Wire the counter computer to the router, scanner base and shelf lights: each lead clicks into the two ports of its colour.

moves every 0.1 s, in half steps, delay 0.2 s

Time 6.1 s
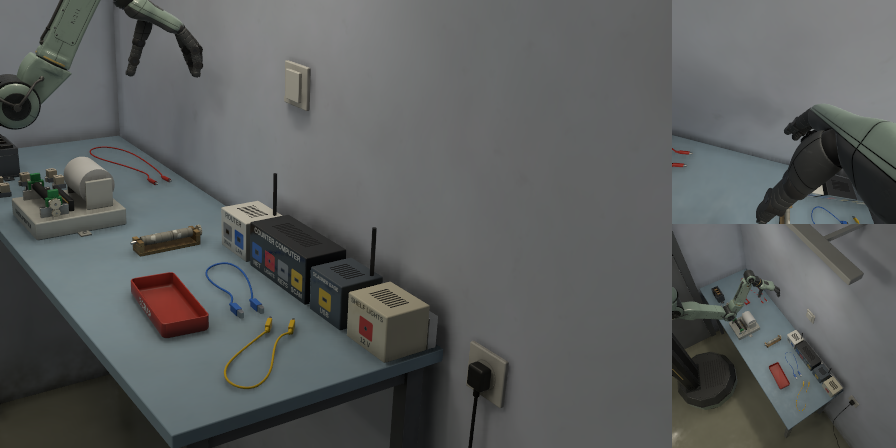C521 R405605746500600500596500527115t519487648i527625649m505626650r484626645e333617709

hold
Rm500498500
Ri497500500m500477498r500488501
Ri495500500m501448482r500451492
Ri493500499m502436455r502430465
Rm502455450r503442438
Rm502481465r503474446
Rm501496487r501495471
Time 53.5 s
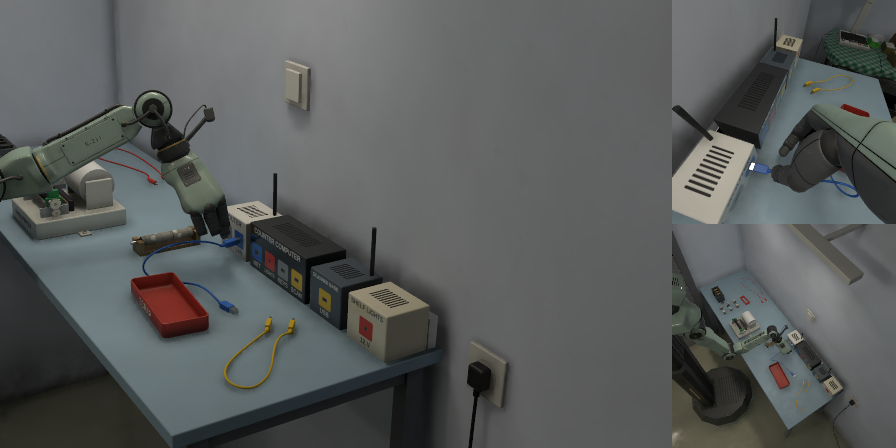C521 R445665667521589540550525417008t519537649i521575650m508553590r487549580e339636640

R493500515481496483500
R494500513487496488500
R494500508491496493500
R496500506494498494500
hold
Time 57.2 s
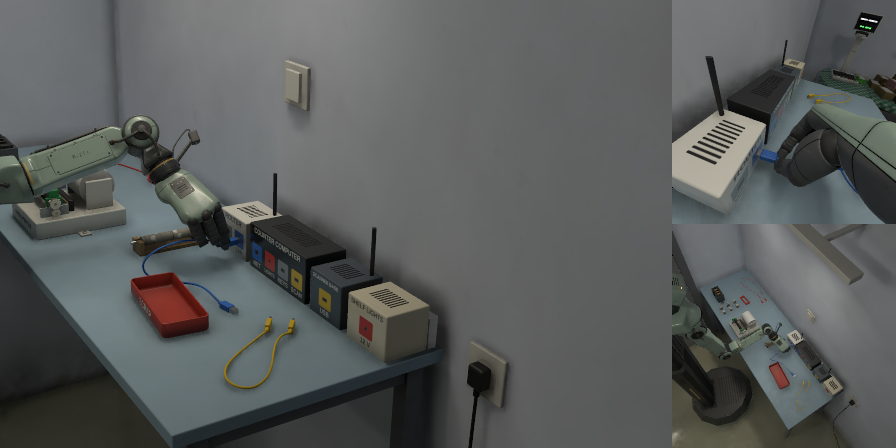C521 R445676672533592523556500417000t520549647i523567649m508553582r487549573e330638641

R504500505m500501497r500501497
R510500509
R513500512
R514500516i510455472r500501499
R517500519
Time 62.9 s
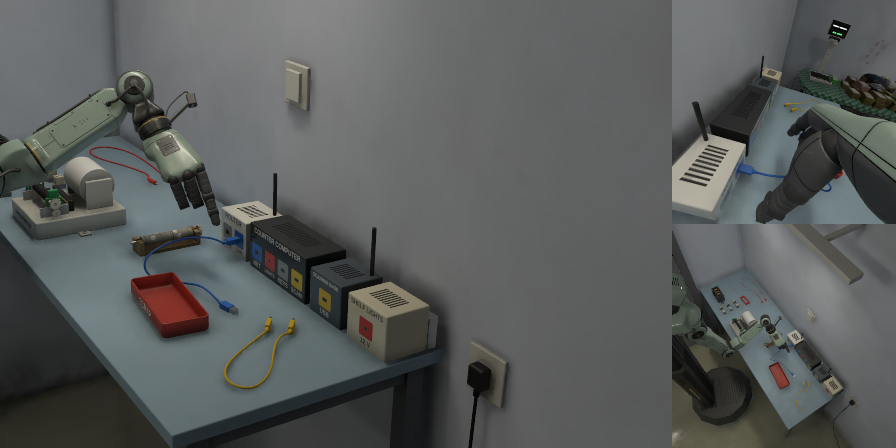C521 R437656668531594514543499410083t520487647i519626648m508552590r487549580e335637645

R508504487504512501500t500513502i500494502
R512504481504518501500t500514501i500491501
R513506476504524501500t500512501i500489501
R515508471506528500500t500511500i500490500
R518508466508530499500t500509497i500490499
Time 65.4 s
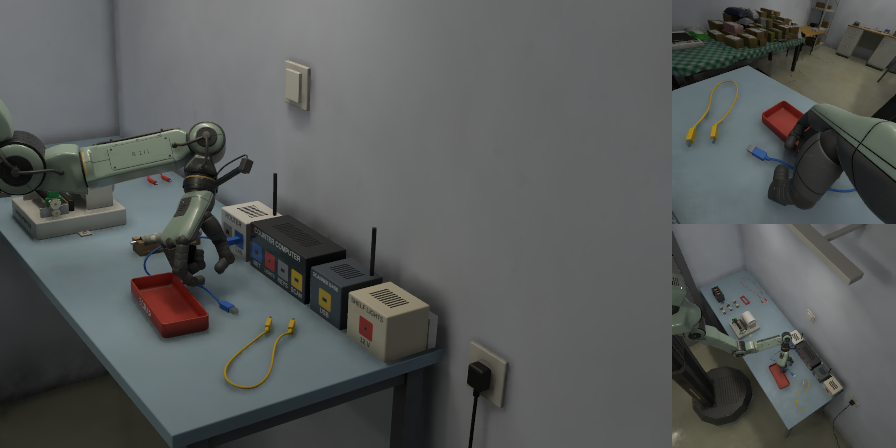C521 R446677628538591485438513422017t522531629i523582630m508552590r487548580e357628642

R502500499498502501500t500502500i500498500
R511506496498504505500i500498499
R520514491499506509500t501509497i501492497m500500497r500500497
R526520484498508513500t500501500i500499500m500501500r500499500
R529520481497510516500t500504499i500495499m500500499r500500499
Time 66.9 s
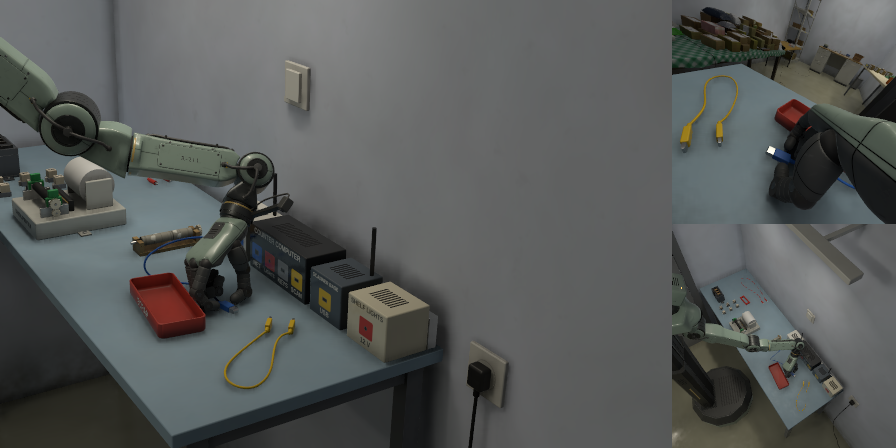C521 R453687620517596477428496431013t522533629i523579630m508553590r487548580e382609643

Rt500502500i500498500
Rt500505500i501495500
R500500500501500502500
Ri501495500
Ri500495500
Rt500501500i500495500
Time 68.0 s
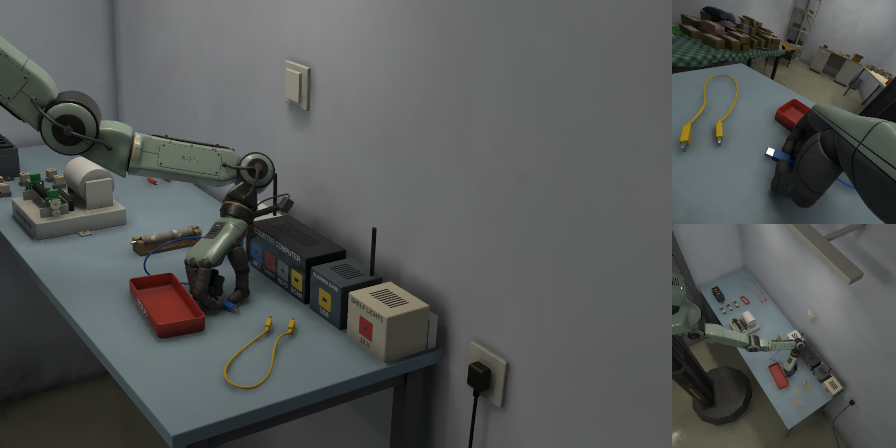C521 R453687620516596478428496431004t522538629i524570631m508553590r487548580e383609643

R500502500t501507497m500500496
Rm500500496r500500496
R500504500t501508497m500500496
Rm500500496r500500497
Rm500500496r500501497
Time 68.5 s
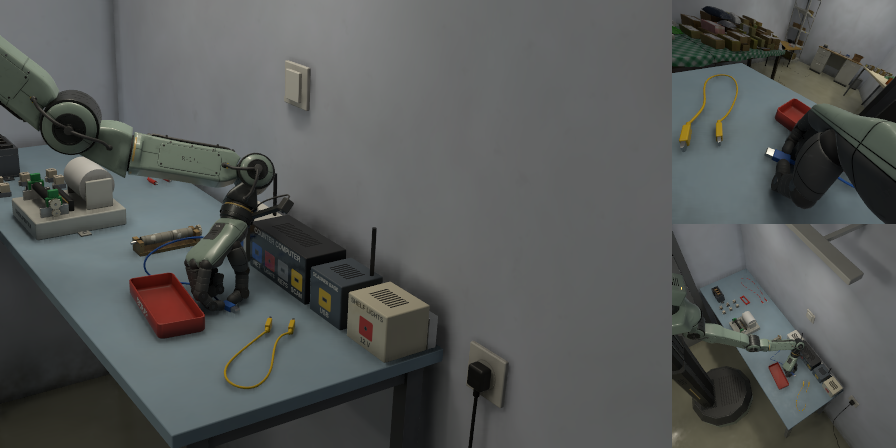C521 R453687620516596478428496431002t522539628i524569630m508553583r487548574e383609643

hold
Rm500500497r500501497
hold
R500500500t501510496i502490495m500501498r500501498
R502496499t502519491i504482490m500501500r500501500
R502492499501498497500t504528484i506474482r500501500
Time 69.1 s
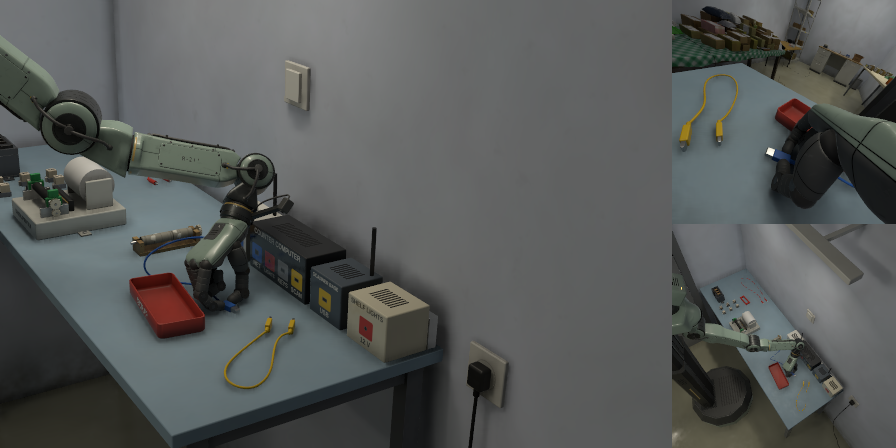C521 R453687620516596477428496431002t522539628i524569631m508553578r487550570e383608643

R504484501501498496500t504528483i506474481m500500499r500501499
R502478499500496494500t505530482i507473480
R500470500500496494500
R494470500501496496500
R496472499501496496500
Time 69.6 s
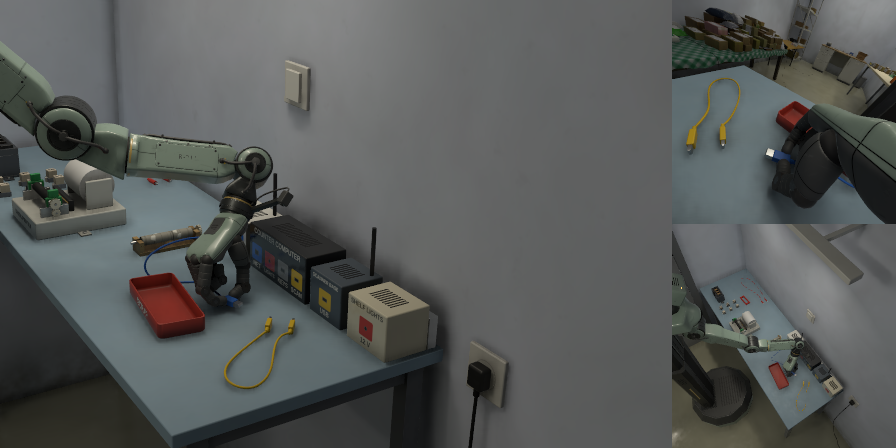C521 R454684620520596478429499430002t522540629i524568631m508554576r486551568e379612642

R496480499501498496500
hold
R500498500
R500500500
hold
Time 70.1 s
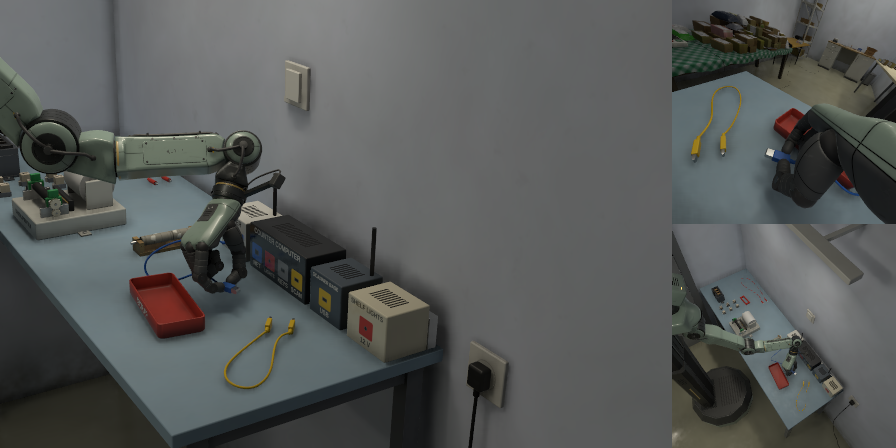C521 R453678620524595480431502428002t522540629i524569632m508554576r486551568e374617641

R500498500
R502492506502494499500
R504484511504486499500
R504476518504480499500
R505470521503476497500
R507464525503470497500
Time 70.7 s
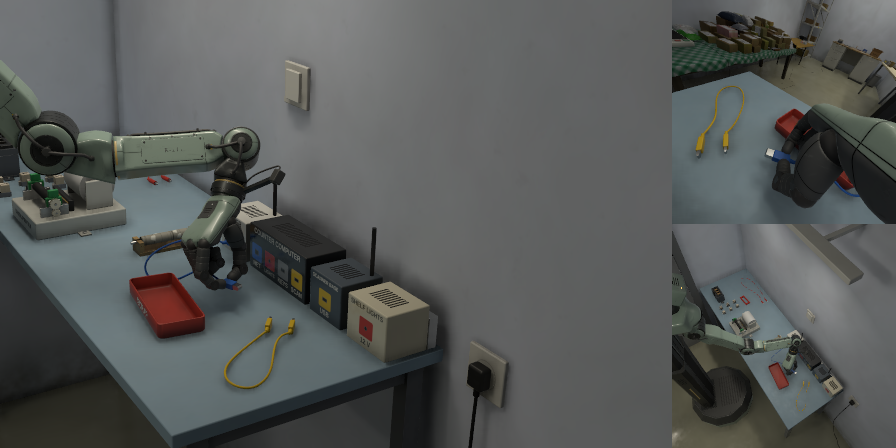C521 R454676621525595482435503424002t522540629i524569632m508554576r486551568e372619642

R506460530504466499500
R505464532503464501500
R504472535503464501500
R504482535501464502500
R504490535501464502500
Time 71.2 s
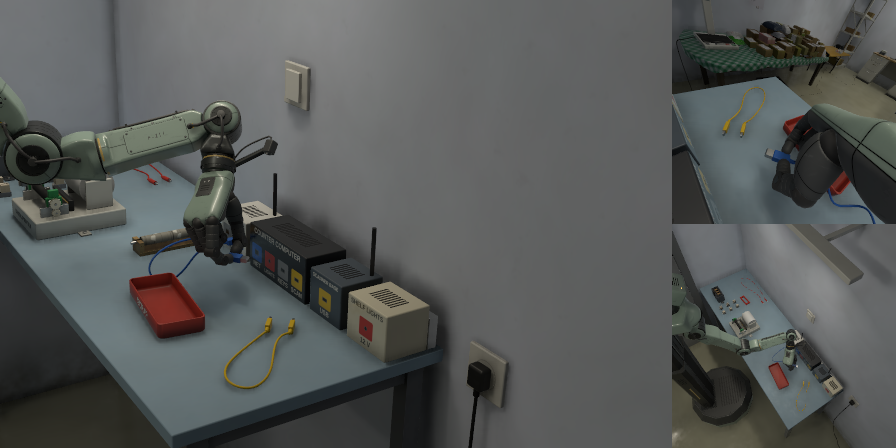C521 R456666629530595494460507409002t522540629i524569632m508554576r486551568e365624643

R499496534498466501500
R497496533498466501500
R496496531498464501500
R496496531497464499500
R494504532495466498500
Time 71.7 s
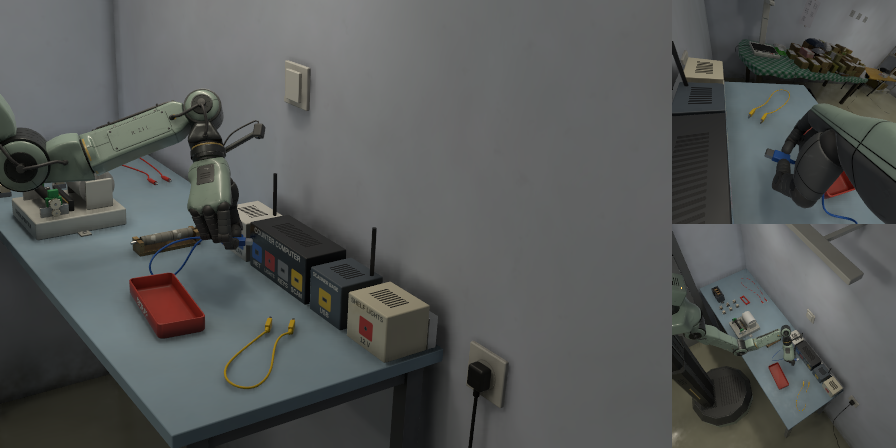C521 R456663639528596503493506400002t522540629i524569632m508554576r486551568e358628644

R492514531495466498500
R489526529495464498500
R489532529492464496500
R491536529492468496500
R492538526492474496500
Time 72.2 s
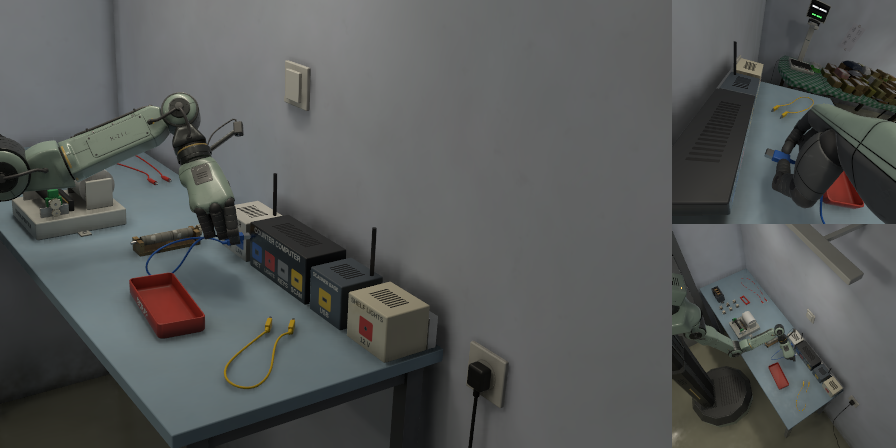C521 R454666648527596509527501404002t522540629i524569632m508554576r486551568e347633643

R502540523495482498500
R513538519497490499500
R515526512
R509516507
hold
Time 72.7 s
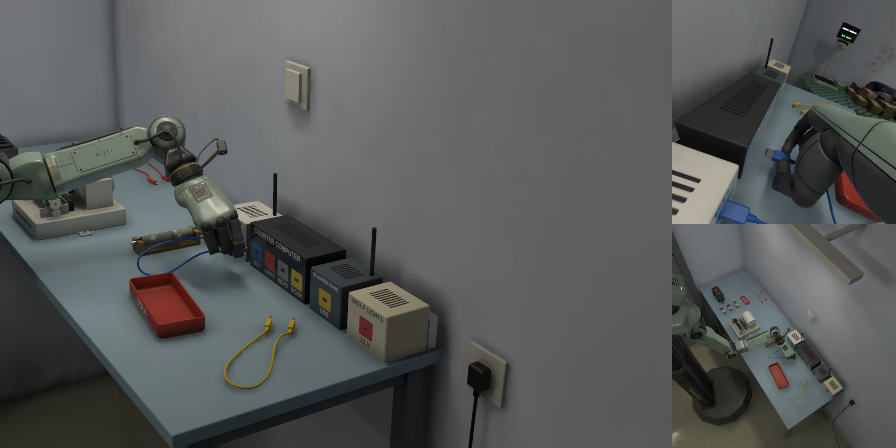C521 R454676655527596508547494412002t522540629i524569632m508554576r486551568e341635643

hold
R500498500
hold
R502500499
R505500502
R508498506499500498500
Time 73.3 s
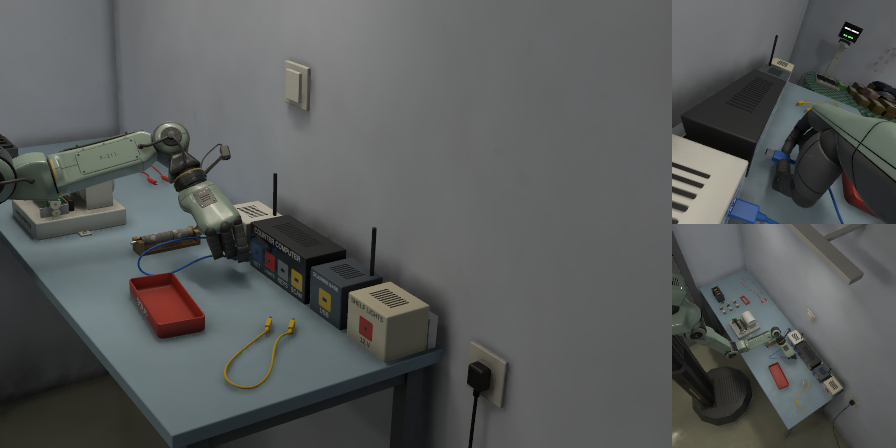C521 R455678656527596509547494412002t522540629i524569632m508554576r486551568e342635643

R509498507
R506500506499498498500
R505500502
R503500501500500500500
R505498502
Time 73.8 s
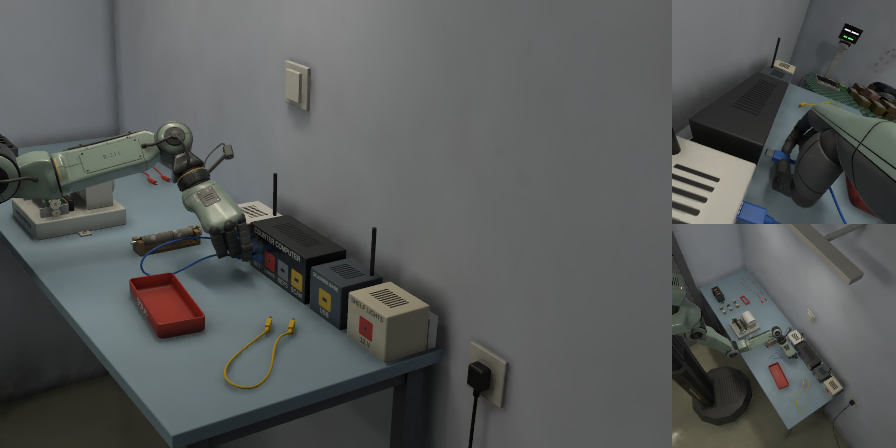C521 R457678657529595508548493412002t522540629i524569632m508554576r486551568e343634644

R506500504
R506500506
R506500504
R505498502
hold
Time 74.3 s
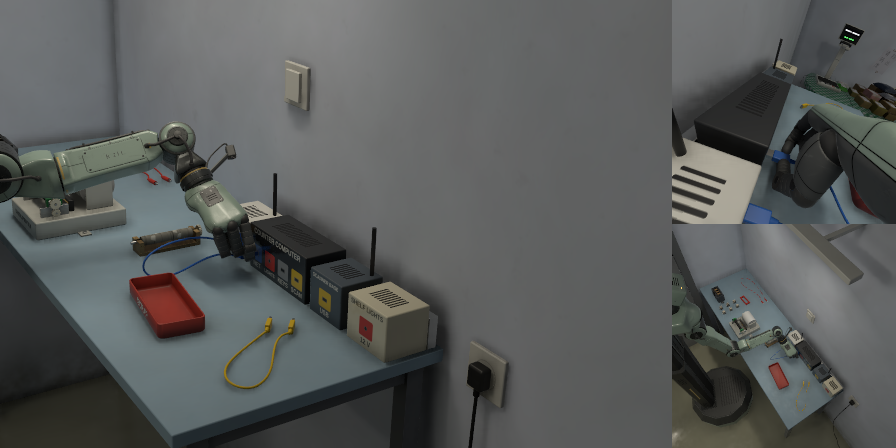C521 R458678658528596508547493412002t522540629i524569632m508554576r486551568e345633645

hold
hold
hold
hold
R503498503500504500500
R507498508498510501500
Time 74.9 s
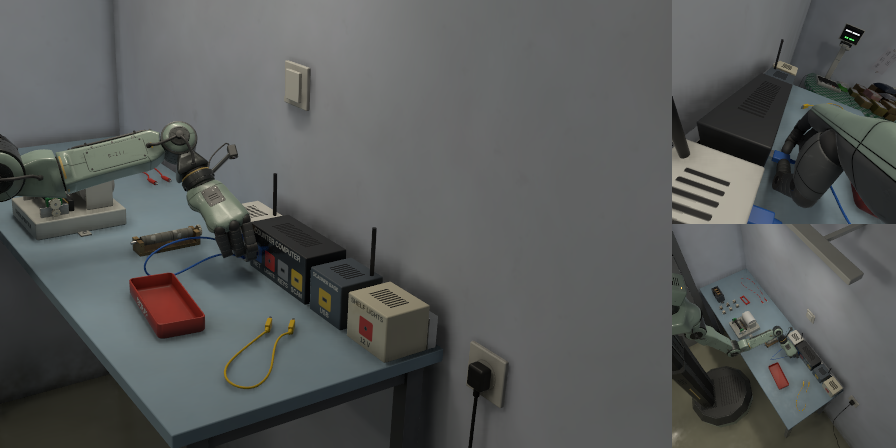C521 R459678659529595508547493412002t521541629i524569632m508554576r486551568e345633645

R508498512498510501500i507472478r500501499
R510500511499510503500
R512500511
R510500511500502500500
R510500509
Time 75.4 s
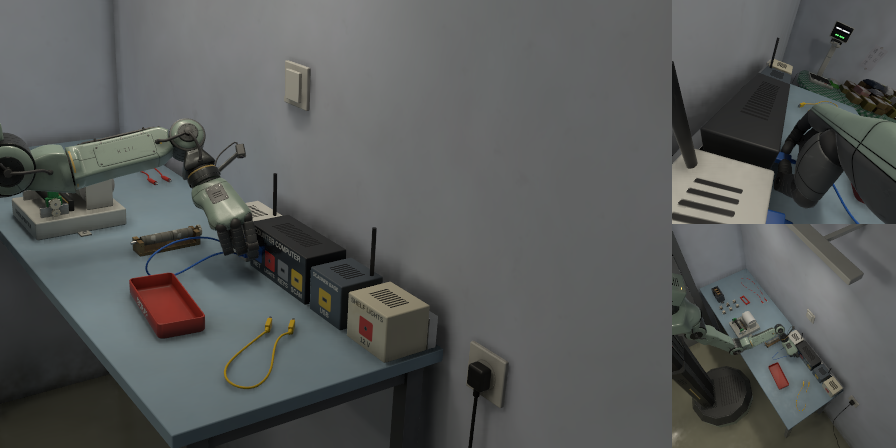C521 R460678660528596505540493409001t519541629i524569632m508554576r486552567e349631648

hold
hold
R504500505t504515492i503484490
R503500501t500499500i500499500
R503500501i498500500
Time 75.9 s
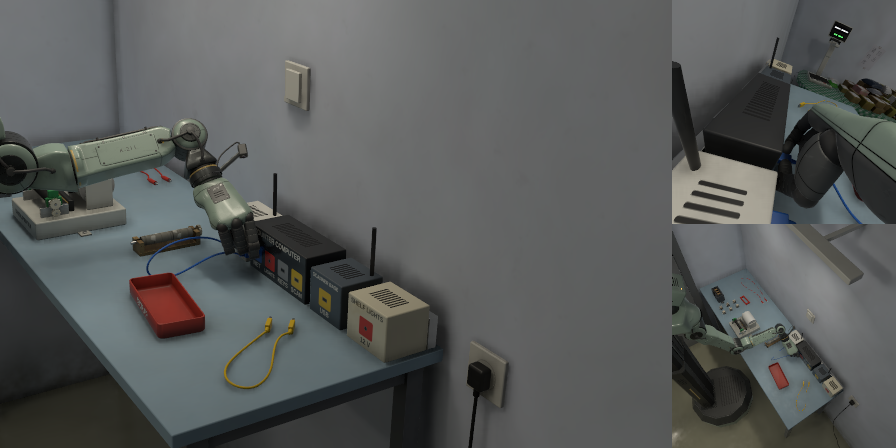C521 R461678660528596505540493408001t519541629i525569632m508554576r486552567e351630648

R503500501i496502500
Rt500499500i499501500
R497500499t500499500i499501500
R497494497t501495500i499505500m500500501r500500501
R497488497t502492500i498510498m500499506r500498505
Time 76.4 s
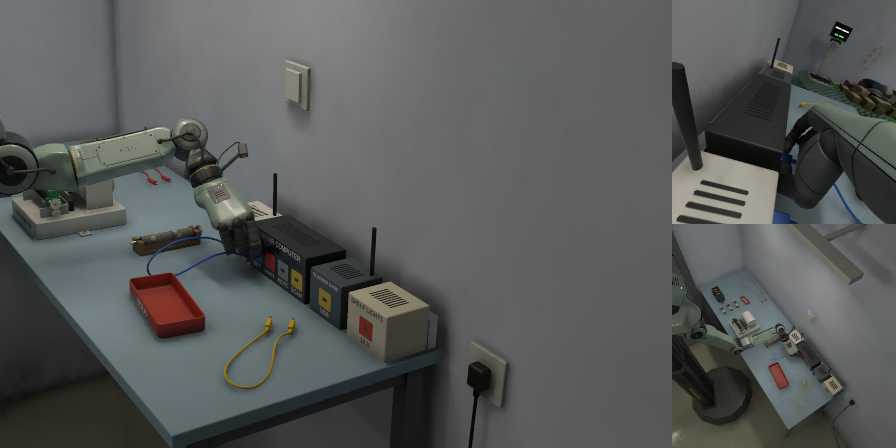C521 R461678660528596505540493409004t519539629i525571632m508554576r486552567e350630648

R494478496t502492501i498509498m500498509r500499506
R492468494t502497500i499505499m500499509r500499506
R485460488i500501500m500500507r500499506
R479454484t501501499i500499500r500498505
R477452483r500498505
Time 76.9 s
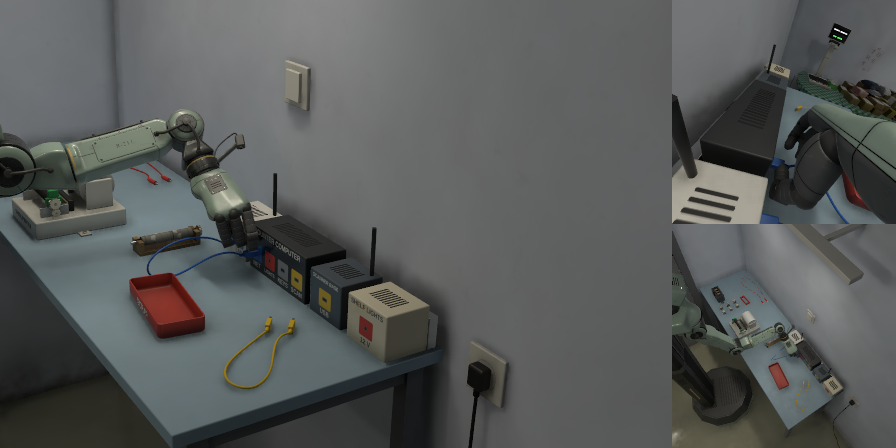C521 R459672659528596505540493409016t521532629i523581631m508552586r486551574e349631648

R478456485m500500501
R479466488
R484476491
R492486494
hold
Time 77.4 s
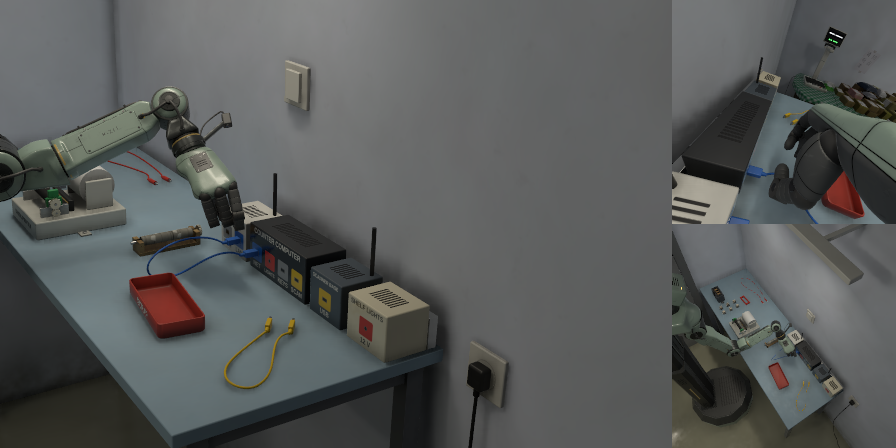C521 R453661655528596505540493409015t522532628i523580631m508552589r487548580e345633645

hold
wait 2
Rt501497505i499505506
Rt501486516i497518517
Rt500469520i497534518
Rt500464513i498533510
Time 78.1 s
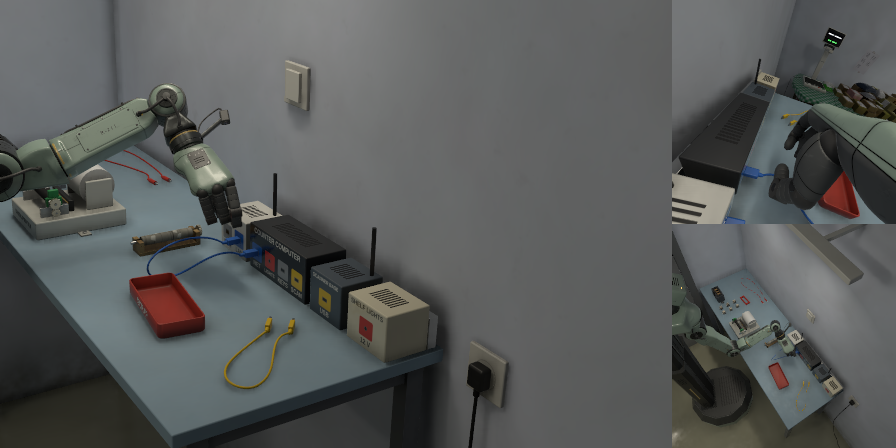C521 R452660655528596505540493409016t522532630i523582632m508552589r487548580e345633645

Rt498472503i500524500
Rt497486499
Rt497493499
hold
hold
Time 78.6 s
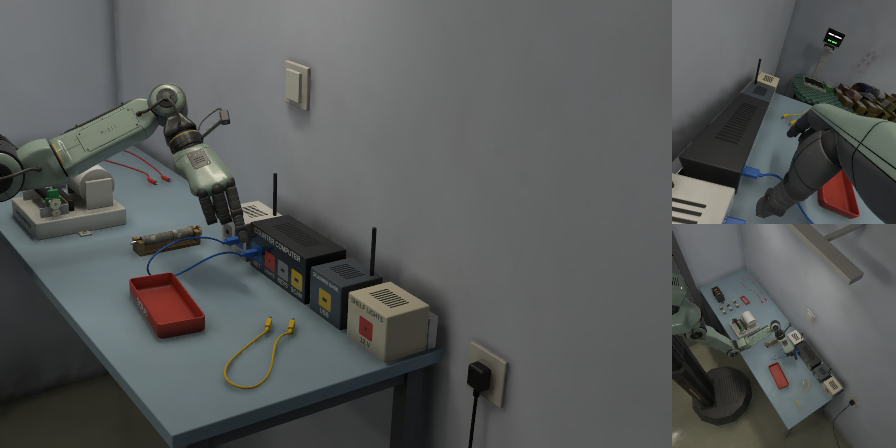C521 R452660655528596505540493409078t521490648i520623649m508552589r487548580e345633645

hold
hold
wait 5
R500498500501496504500t500506501i500498500
R501496502505490509500t500509501i500495501
R501494502507486513500t500511501i500493500
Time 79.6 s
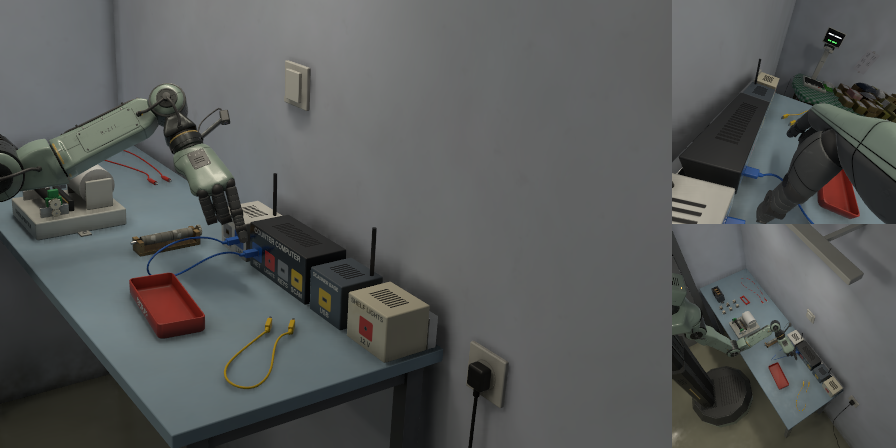C521 R452660655528596505540493409081t519488647i520623649m508552589r487548580e345633645

R501492504507482514500t500511500i500494499
R499490504508476516500t500511500i500494499
R498488507510472518500t500511500i500493499
R498486507512472517500t500511500i500492500
R498486507512472515500t500511500i500490500
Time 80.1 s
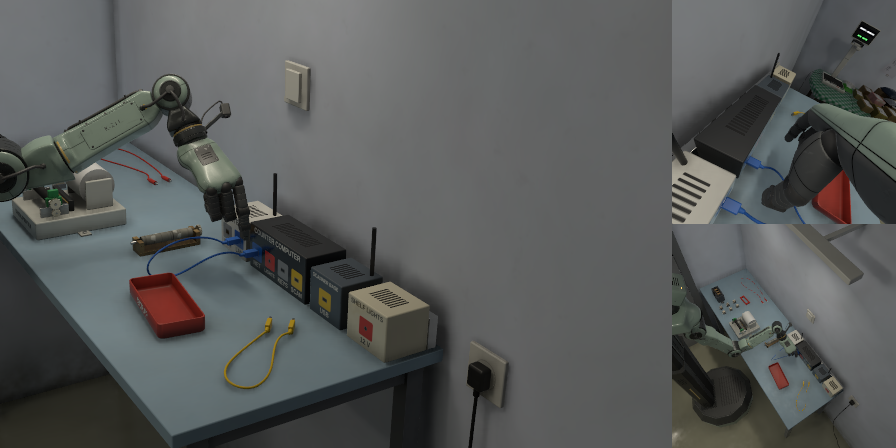C521 R452658656513598515556506417057t519505648i520610650m508552589r487548580e348632644

R498490507511470513500t500511500i500490500
R498494507512468511500t500510500i500489500
R498496507513468508500t500509500i500489500
R498498507515470507500t500509500i500489500
R498500505515470505500t500509500i500489500
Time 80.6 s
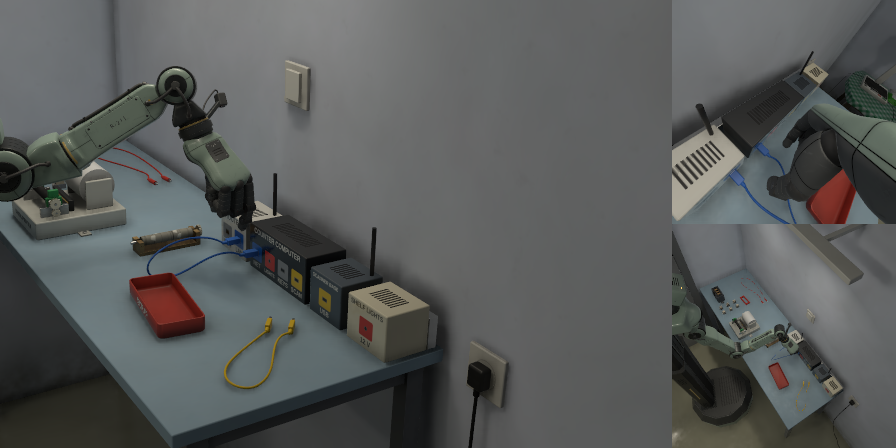C521 R450655659494596527576522439032t519522649i520594650m508552589r487548580e352631641

R499502504514470504500t500501500i500496500
R499500504515470499500t501510498i501487498m500500499r500500498
R499494504516468497500t500499500i500498500m500501501r500501500
R499492504518468496500t500502500i500498500r500500501
R501492502517470494500t500507499i501493499m500501500r500500501
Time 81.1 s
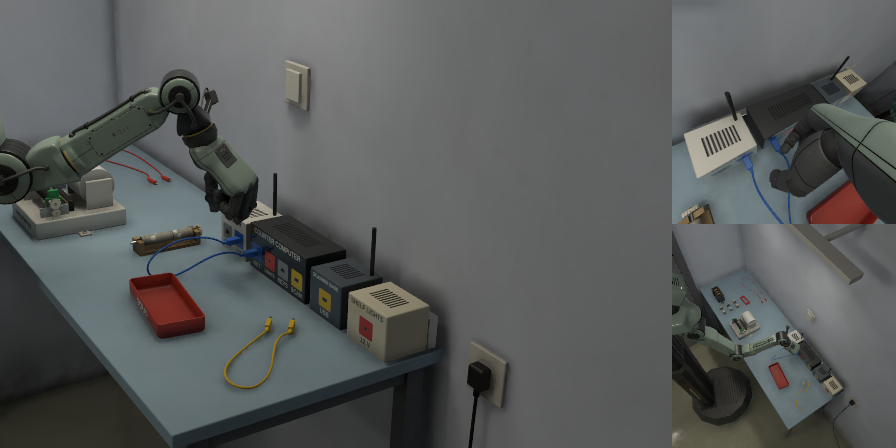C521 R449655661481591536589531467013t520533648i521578649m508552589r487548579e354630636

R502494499516472492500t502526492i504474491m500500496r500500497
R502498499516472490500t500499501i500501501m499500500r500500499
R503502497516472486500t499492503i498511503m500500501r500500501
R502508495517474483500m500500502
R502512495517476481500
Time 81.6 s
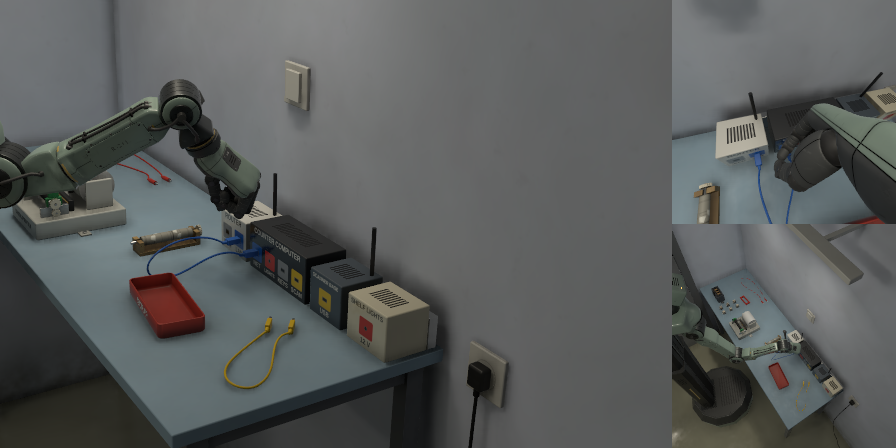C521 R450653662476587543596526500000t520542647i522569648m508553588r487549578e355630631

R504514492515476482500
R506514492513480483500
R506510492513484483500
R504508492510488486500
R504506492507494489500
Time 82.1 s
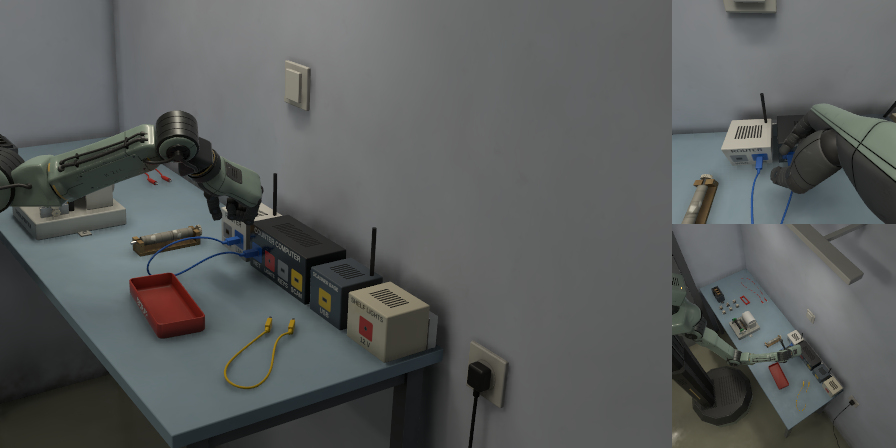C521 R451656660480584551597508524013t519534649i520579650m508553589r487549580e352632626

R501502496504498492500
hold
R500500500500500500500
hold
hold
